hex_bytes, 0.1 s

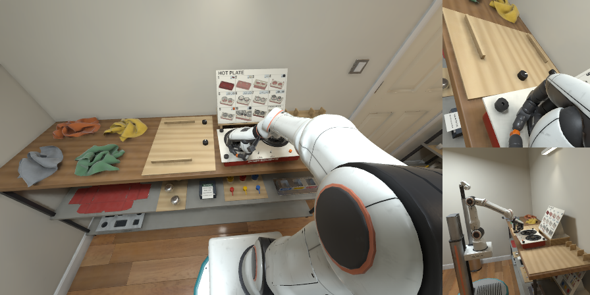R 81 551 489, 0 100 0, -70 0 71, 0, tips 24 51 154, 27 80 157, 9 63 92, -14 59 83, -31 58 75. Base. Head -5 45. Camera 621, 0 71 71, 100 0 0

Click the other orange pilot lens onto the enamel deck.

7FF802822800800800FF27FB80E7FD8008008008008027EE80180D7EC7FB8077F2800800800800800
